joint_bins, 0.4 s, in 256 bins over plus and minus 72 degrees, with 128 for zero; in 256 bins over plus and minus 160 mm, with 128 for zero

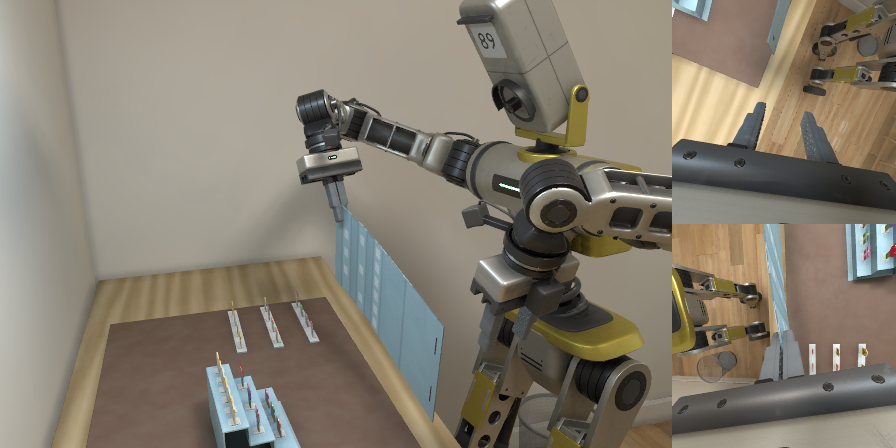R joints 116 55 -95 108 -54 84 -34, 385 -155 294, -6 39 -92, 100 0 -7, 1. L joints 130 71 -119 104 -57 90 -58, 383 299 254, -7 -34 -94, -100 1 7, 44. Torso joints 432. Base. Camera 856 816 605, -41 -86 -29, -90 43 -2

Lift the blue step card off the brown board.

128 128 128 128 128 128 128 0 118 107 133 125 132 116 130 98 128 128 128 128
